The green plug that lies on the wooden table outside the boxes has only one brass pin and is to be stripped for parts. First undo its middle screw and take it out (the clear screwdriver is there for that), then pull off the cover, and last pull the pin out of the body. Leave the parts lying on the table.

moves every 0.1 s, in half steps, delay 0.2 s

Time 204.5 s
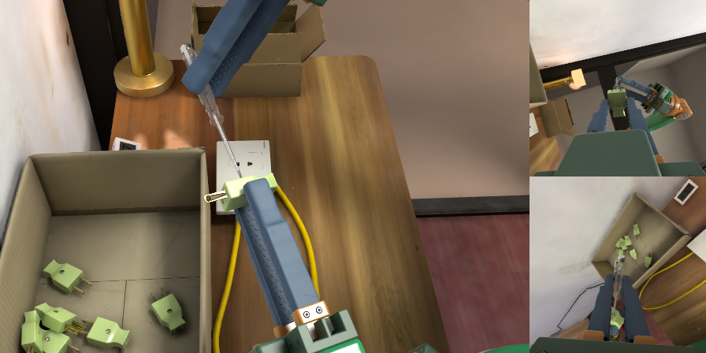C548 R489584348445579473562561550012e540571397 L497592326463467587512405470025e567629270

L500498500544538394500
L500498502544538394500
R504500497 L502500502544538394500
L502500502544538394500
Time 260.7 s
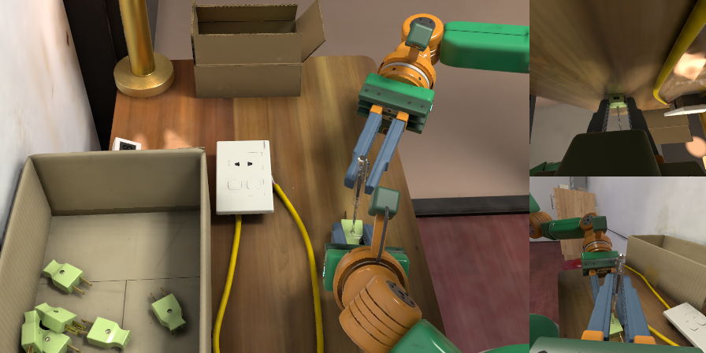C548 R528632361463513408407500537012e598616399 L528656365504558582400499506025e563626281

R502502498500486500500
R502502498502486500500
R500504498502486500500
R500504500502486502500
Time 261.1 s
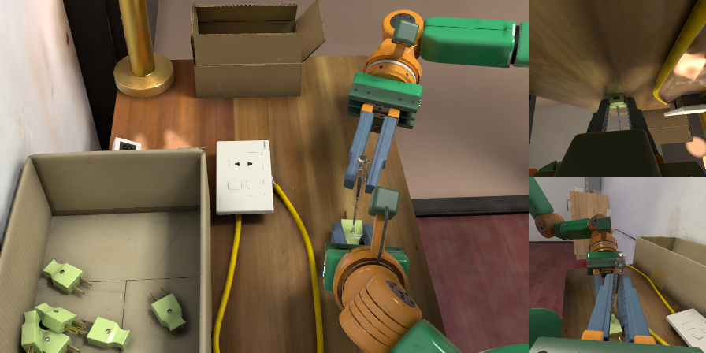C548 R528632362473513405404500527012e592615401 L528656365504558582400499506025e563626281

R502504498502488502500
R502504498502488500500
R502504500502488500500
R502502500502490500500
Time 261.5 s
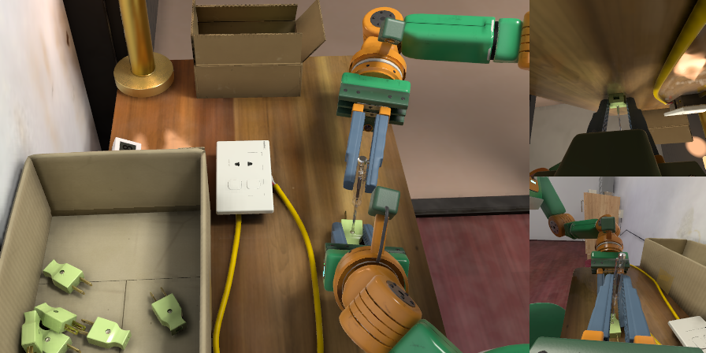C548 R528632362482513402402500518012e586615403 L528656365504558582400499506025e563626281

R502500500502494500500
R502498500
R502494498500502500500
R502492498500504502500
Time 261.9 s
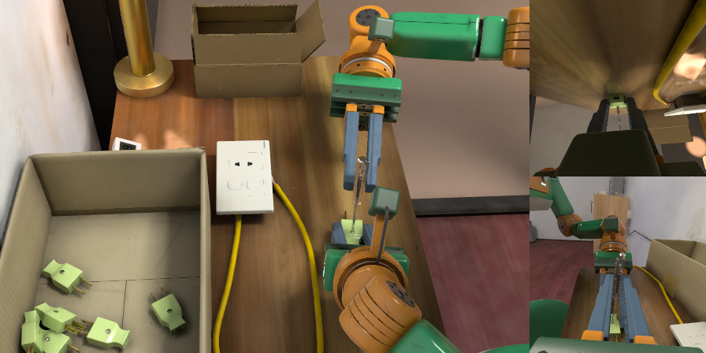C548 R528632362489513401401500511012e582614403 L528656365504558582400499506025e563626281

hold
hold
R500498500
hold
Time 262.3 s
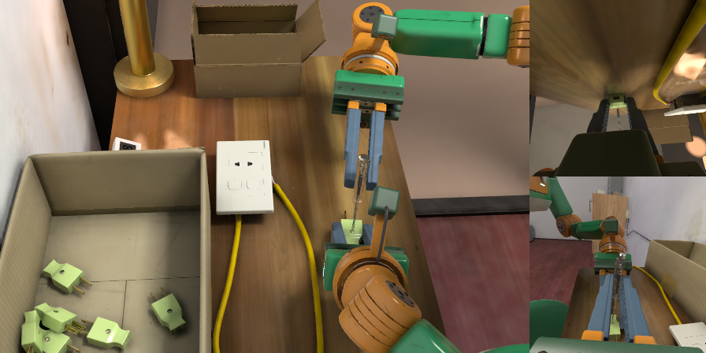C548 R528631362488514402401499512012e583614404 L528656366504558582400499506025e563626281

R502496498 L502500498500500500514
R502486498
R500472500502500502500
R504462510508494515500
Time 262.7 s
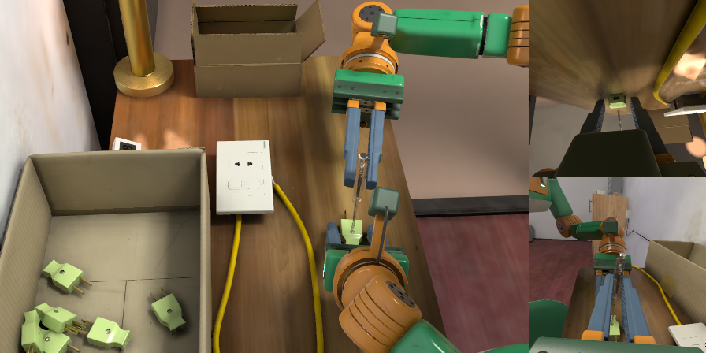C548 R528630362488514402401499512012e583614404 L528656365504558582400499506039e563626281

R507460521519488531500 L502498498
R509478531530482546500 L500492490
R510496539535478555500 L501484480
R509508543538476559500 L500470460
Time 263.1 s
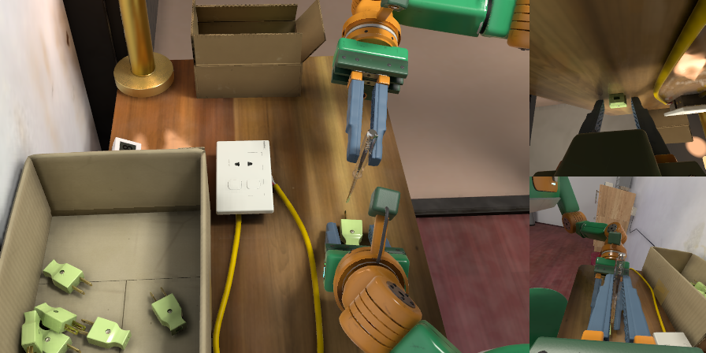C548 R529623365490523403402483506012e584610406 L528656365504558582400499506039e563627281

R509510543540476560500e503470518 L497458442503502504500
R509508543542472558500e507462521 L491444433509506519500
R509508545542468556500e505462519 L487434431518510536500
R510508547541462554500e501462518 L486434441526512548500
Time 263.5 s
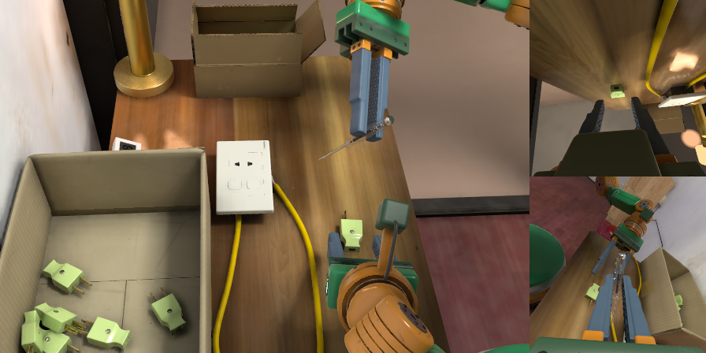C548 R530625375492545411419445480012e583605410 L527649355503557582400496506039e563627275

R510510547541456550500e498466514 L484438454529514556500
R510510547540454546500e498466512 L483440460530516560500
R510508547540452544500e500470510 L483438460532516562500
R510508547541450542500e501480506 L485440460532516562500
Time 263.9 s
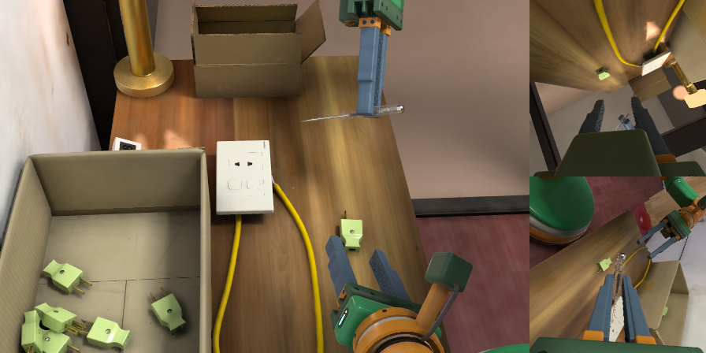C548 R532627385494566425456431443012e584598413 L524635343492540591409459510039e567629262

R510508547541448540500e505486503 L485440458532516562500
R510506547538446536500e505488503 L485438458532514562500
R510506549538444532500e505486503 L487438458532514562500
R510506549537442528500e503484504 L489440457530514562500
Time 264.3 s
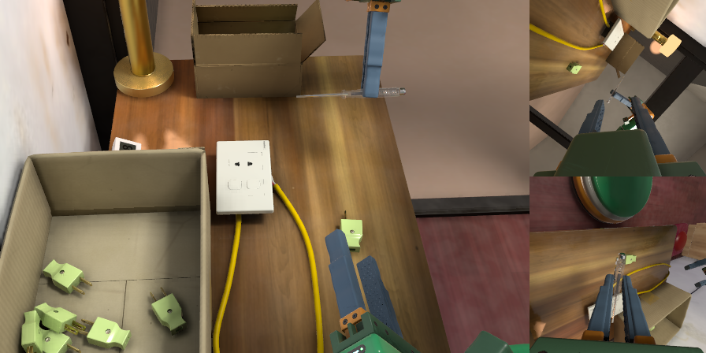C548 R534628395495583445503445417012e584593415 L520622334491514599438422505039e571628256

R510504549536438524500e501484504 L489440455530514560500
R510504549536436521500 L489444457529514556500
R508508547538436520500 L492452463526512548500
R508528547535440519500e520506497 L496466474520508535500
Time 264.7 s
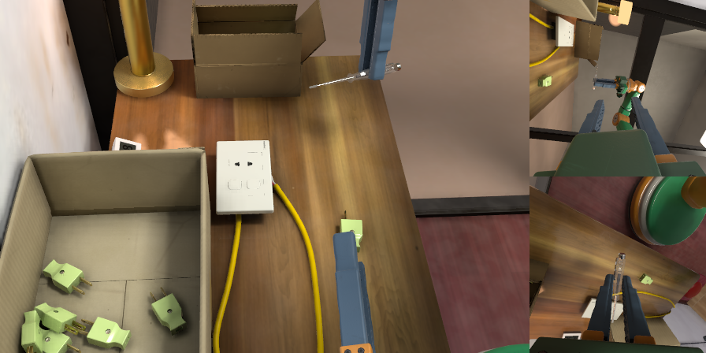C548 R535629407497595469555476420012e585590416 L518608324502488599482402488039e566627256

R509552541531448517500e529514493 L499478484512504522500
R506580527522468511500 L501490492506502511500
R504596512511486504500
R502586502
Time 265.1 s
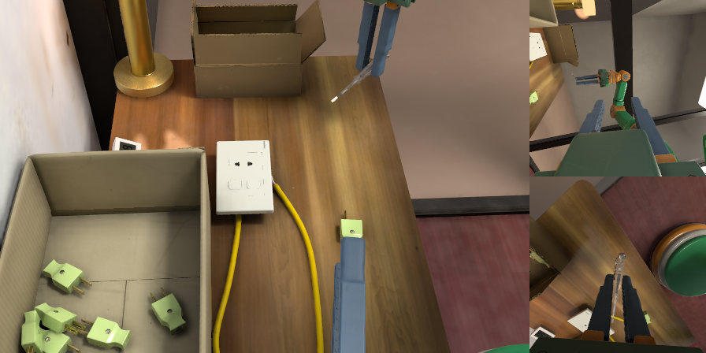C548 R536640416494599488582498443012e590593414 L517603320509479597500402479039e562625258

R504568497
R504546497
R502528500
R502512500
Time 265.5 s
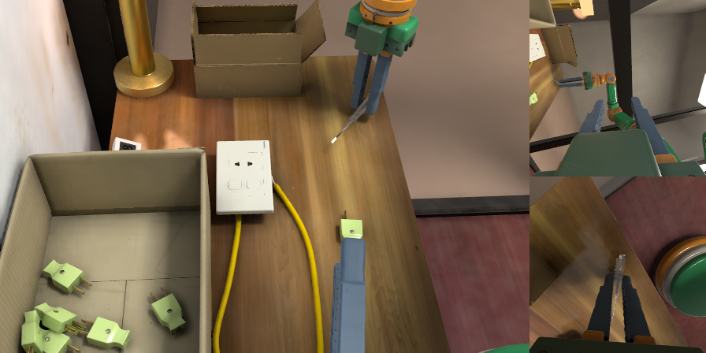C548 R536655416493599489583499444012e591595413 L517603320509479597500402479039e562625258

hold
hold
R500500498500500500526
hold
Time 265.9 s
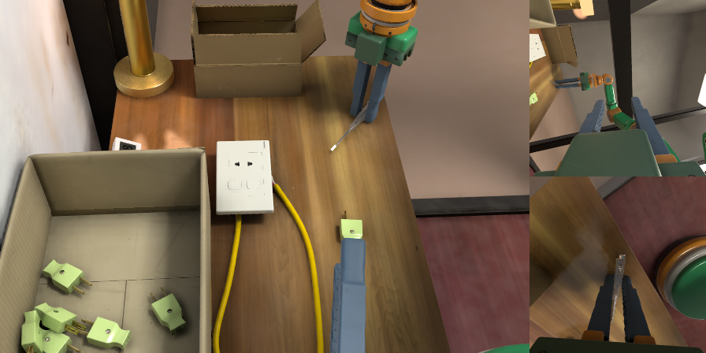C548 R536657416493599489583500444012e591596413 L517603320509479597500402479039e562625258

hold
hold
hold
hold
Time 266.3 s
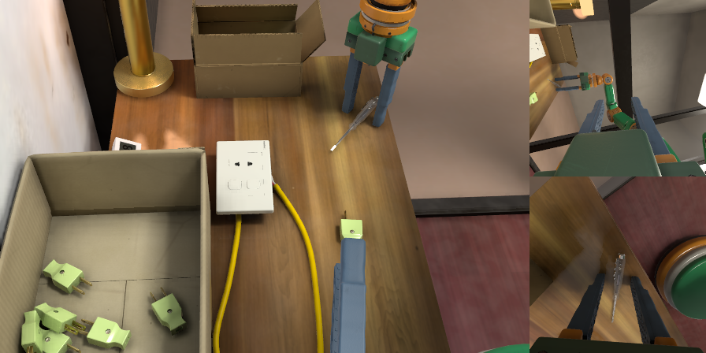C548 R536657416493599489583500444038e591596413 L517603320509479597500402479039e562625258

R502496500
R500486500
R499474496500504500500
R498464486500518500500
R496460474500536498500
R494468464497554496500
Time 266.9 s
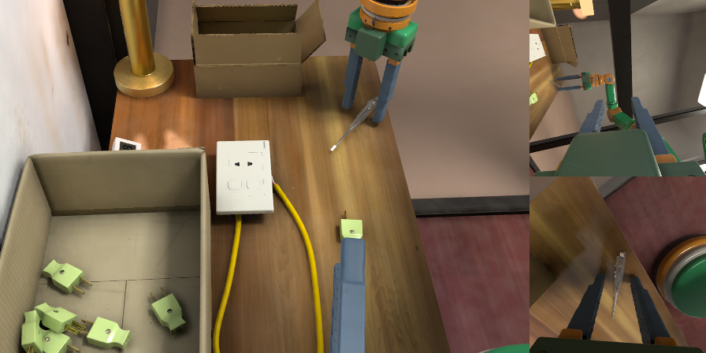C548 R536654415493599489581500442038e592596413 L517603320509479597500402479039e562625258

R493478457497568494500
R492484453495572495500
R490484451495572495500
R492482453497572494500
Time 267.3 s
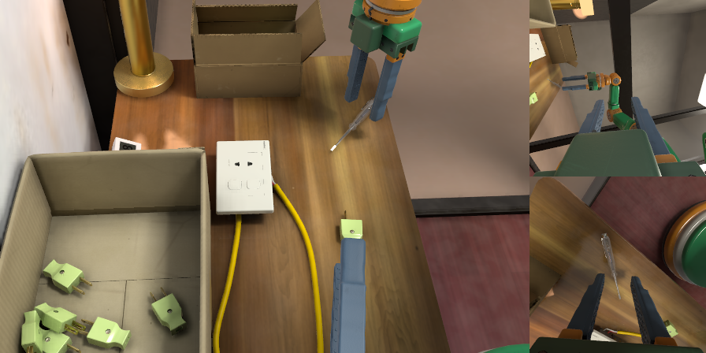C548 R535648409492599492556498417038e591596413 L517603320509479597500402479039e562625258

R492484453497572494500
R492486453495572497500
R492486451495574495500
R492490451495572495500e465460512
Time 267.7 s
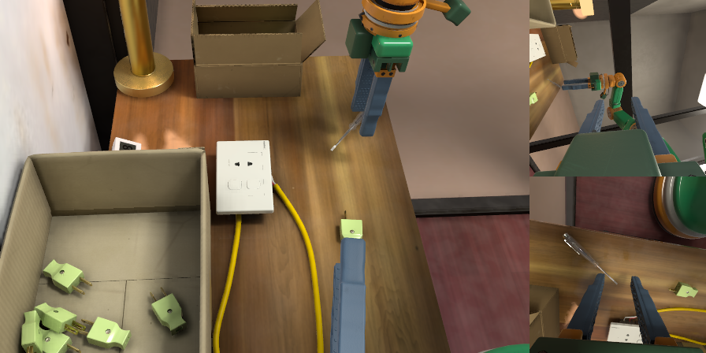C548 R533645400492600496506497400038e587595414 L517603320509479597500402479039e562625258

R492496451495572495500
R494500452495572495500
R494502452495574495500
R492504451495572495500
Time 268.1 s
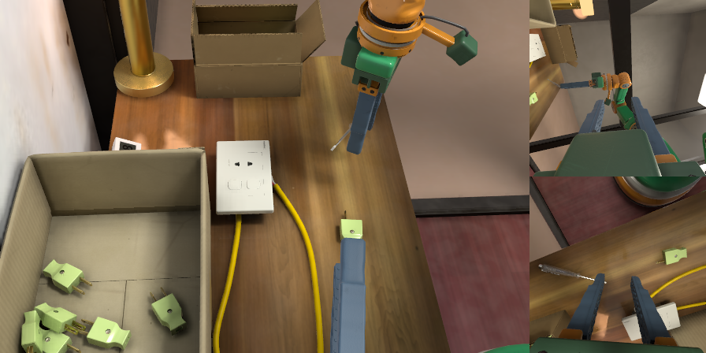C548 R531643390493600499454496411038e580587416 L517603320509479597500402479039e562625258

R492504451497572494500e439428484
R492504451497574494500e439444475
R494504450495572497500
R495504454495568497500
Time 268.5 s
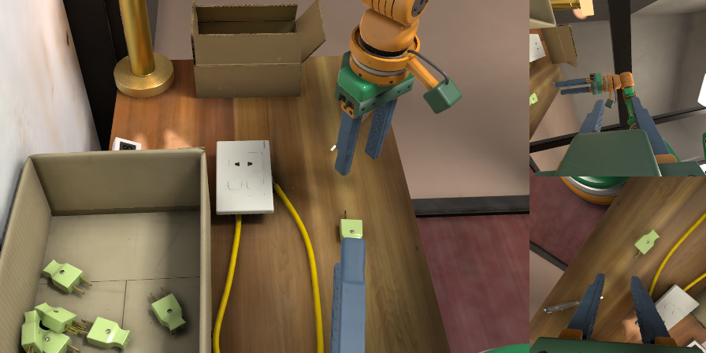C548 R530643380497600501415498448038e567570414 L517603320509479597500402479039e562625258

R496504460495558497500
R495502470495542497500
R497500480498526498500
R500500490498514500500
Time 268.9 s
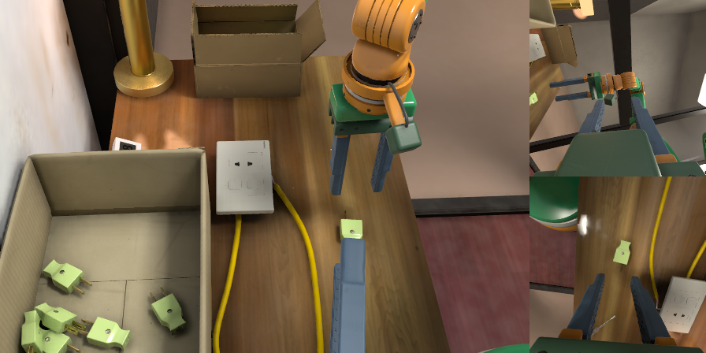C548 R529644371500600501400500498038e555562407 L517603320509479597500402479039e562625258

hold
R500500500
hold
R502502500
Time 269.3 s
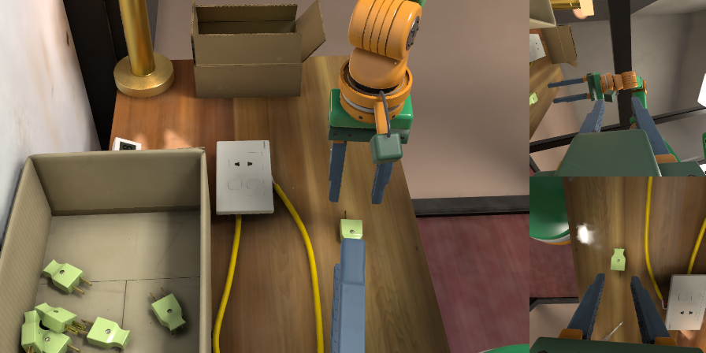C548 R528644369500600500400500507038e554562406 L517603320509479597500402479039e562625258

R502512500
R502526500
R502544500500498500500e475506484
R504554499e470506480
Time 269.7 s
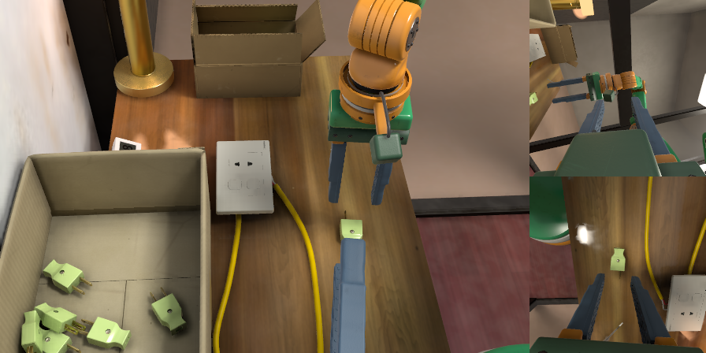C548 R528646369500600500400500507038e554562406 L517603320509479597500402479039e562625258

R504544499e475508482
R502530500e482506487
R502514500e491504493 L502498500
Re498502498
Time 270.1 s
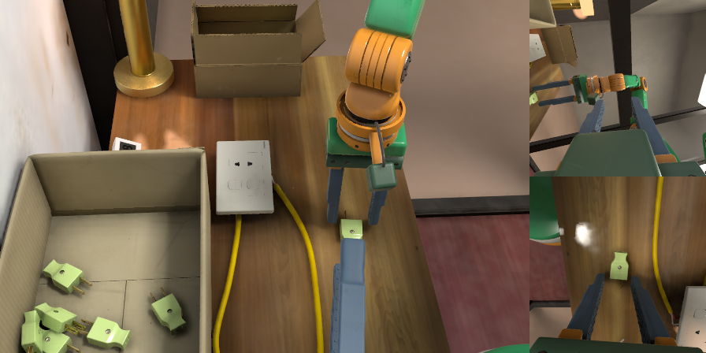C548 R528656369500600500400500506038e548564402 L517603320509479597500402479039e562625258

R502500500500500500500
hold
R500498500500500500462
R498498498
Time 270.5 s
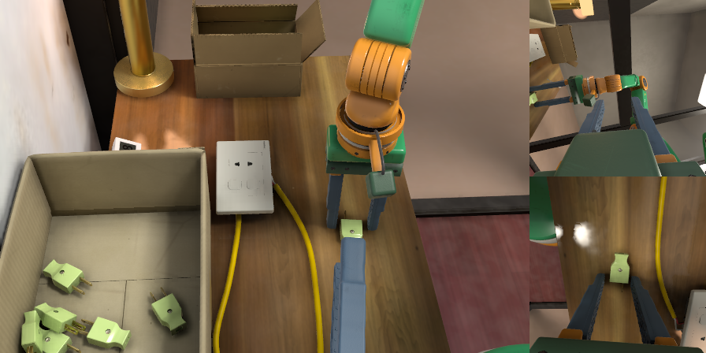C548 R529657369500600500400500506038e548564402 L517603320509479597500402479039e562625258

hold
R500500498
hold
hold
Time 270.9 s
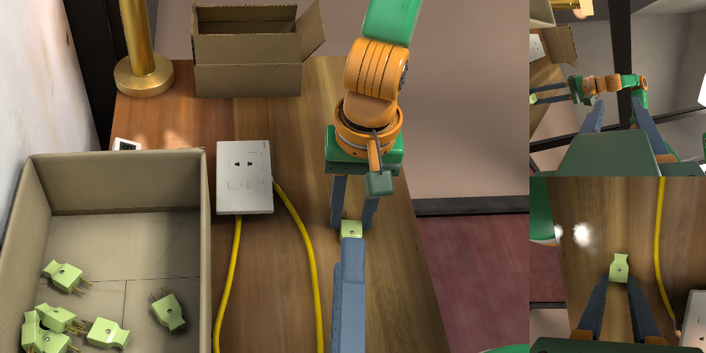C548 R528657369500600500400500506026e547564402 L517603320509479597500402479039e562625258

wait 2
R500502500500498500500
R497502505500494500500
R494502511500486502500
R487502522502474502500
R481502533502462502500
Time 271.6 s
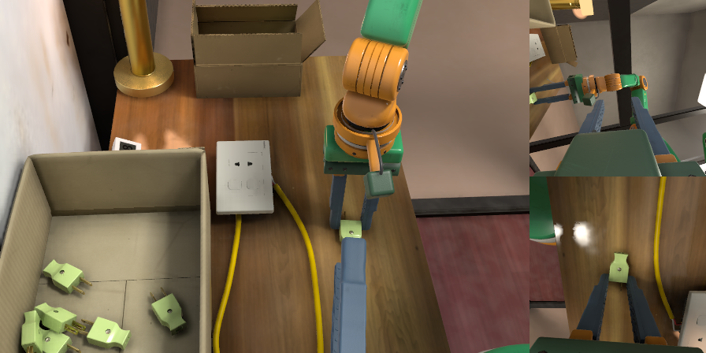C548 R528657369500600499400501504026e547564402 L517603320509479597500402479039e562625258

R478502540502454502500
R478502540502454502500
R476502540502452502500
R476502542502452502500
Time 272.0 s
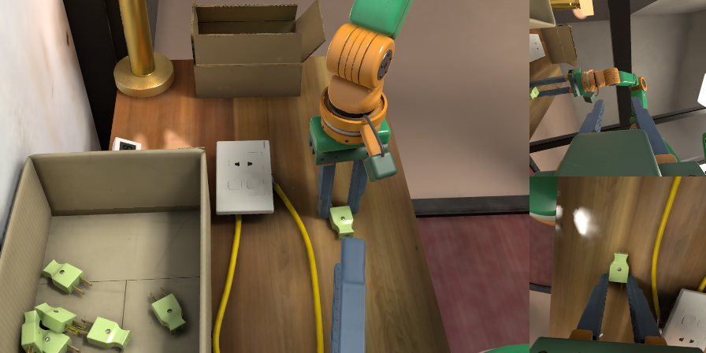C548 R524657375501600500402500479026e550565404 L517603320509479597500402479039e562625258

R478502542502452502500
R478500540502454502500
R478500540502454502500
R478500540502452502500e498502498
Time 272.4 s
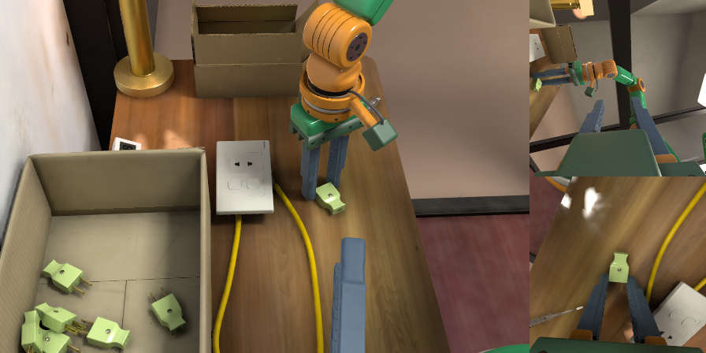C548 R519657383501600500416500446026e552566406 L517603320509479597500402479039e562625258

R478500538502454502500
R479500534502458502500
R486500527502468502500
R493500517502478502500
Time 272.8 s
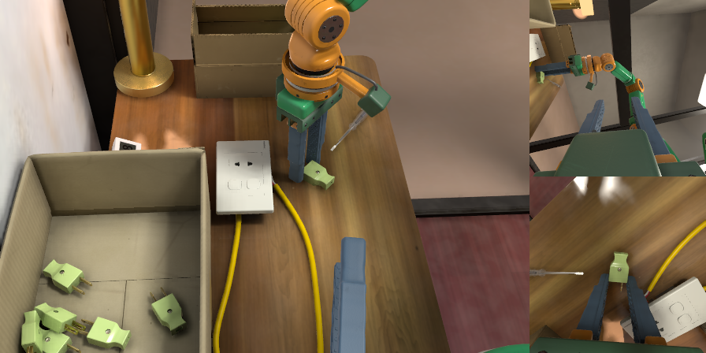C548 R515657391501600499439500421026e552567407 L517603320509479597500402479039e562625258

R495492509e497492496
R498478502e499484496
R500458498e510476500
R502446498500500500500e517476503
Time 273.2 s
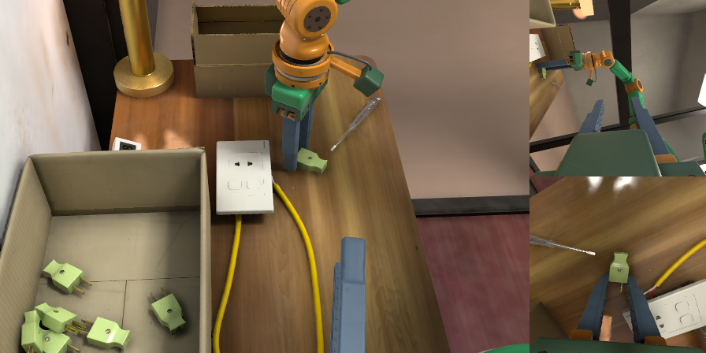C548 R512656395500600500453500412026e552567407 L517603320509479597500402479039e562625258

R502452498
R502466498
R502482498
hold
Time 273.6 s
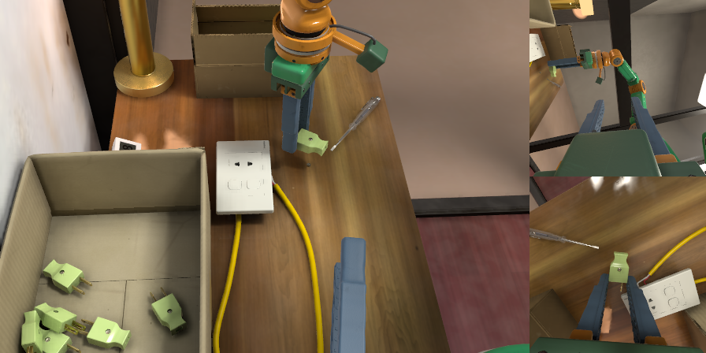C548 R512647395500600500453500412026e555563407 L517603320509479597500402479039e562625258

hold
R500484498
R501466496498500500500
R508442485490498504500
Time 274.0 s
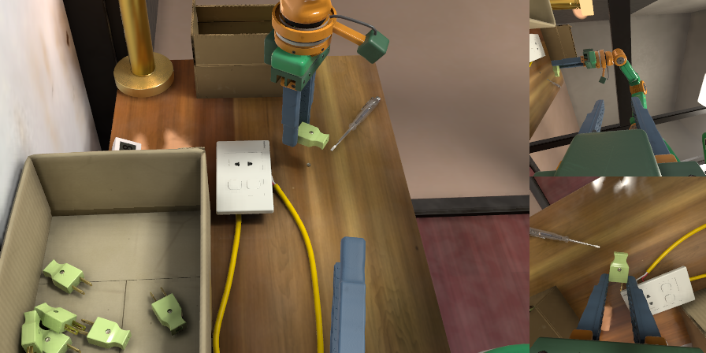C548 R512645395500600500453501412026e556562407 L517603320509479597500402479039e562625258

R515424467481496505500
R528424437465492510500
R540432406448486515500
R543440388436482518500
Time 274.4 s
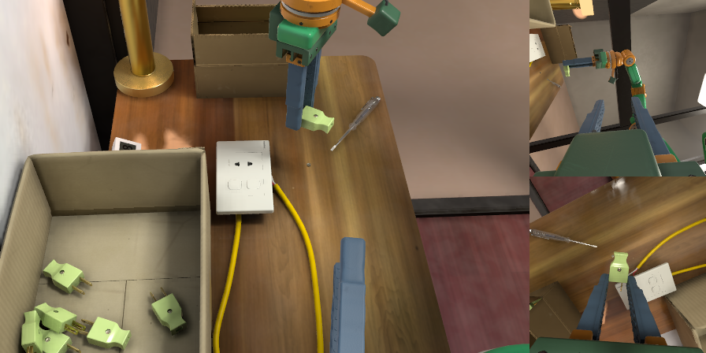C548 R514632391497599491455490411026e566562412 L517603320509479597500402479039e562625258

R537446380430482519500
R525446376428480520500
R506442377428480520500e507568491
R485442381430482519500
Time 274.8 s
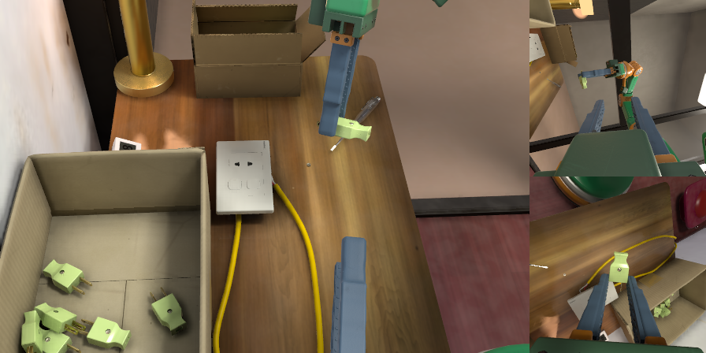C548 R521621371487587453468451419026e575582416 L517603320509479597500402479039e562625258

R467442386431484521500
R459444399436486520500
R461448409444488517500
R473464431460492513500
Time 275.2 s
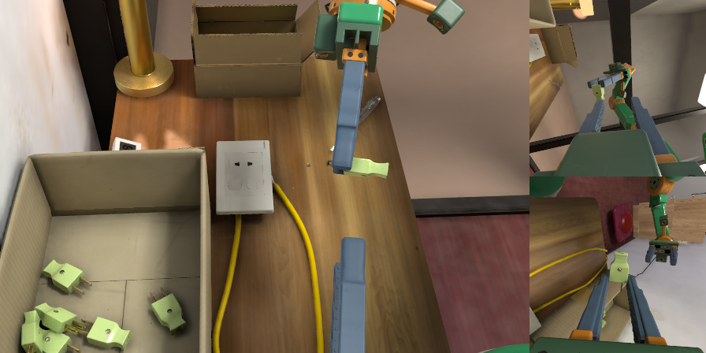C548 R518608343488546412490411455026e569597412 L517603320509479597500402479039e562625258

R483478458475496508500 L502500498
R493488481487498504500
hold
hold
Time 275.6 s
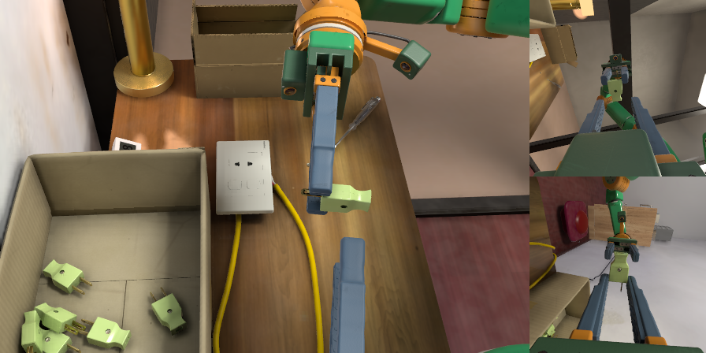C548 R513601331492522403500402478026e564605406 L517603320509479597500402479039e562625258

hold
L500496510
L498494523
L498490537
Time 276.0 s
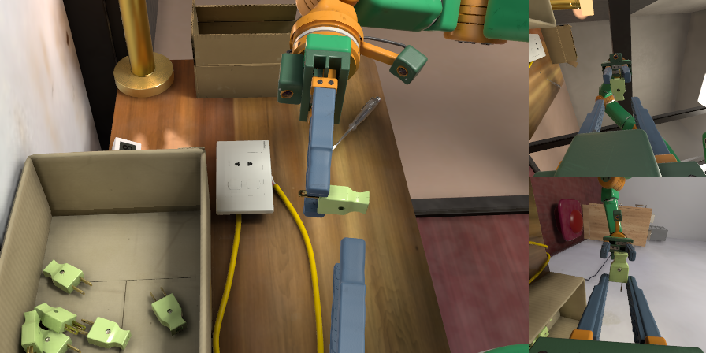C548 R513601330492520402500402480026e563606405 L517603320509479597500402479039e562625258

L499488543500498500500
L500490536
R502500498 L502494526
L502496512
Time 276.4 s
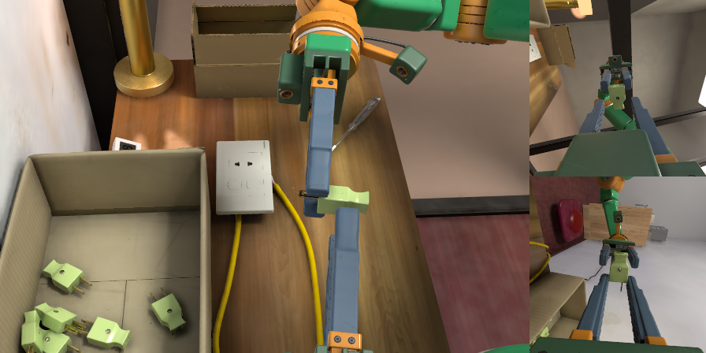C548 R513601330492520402500402480026e563606405 L516601328508479597500402479039e560625262

hold
hold
L502502498500500500461
hold
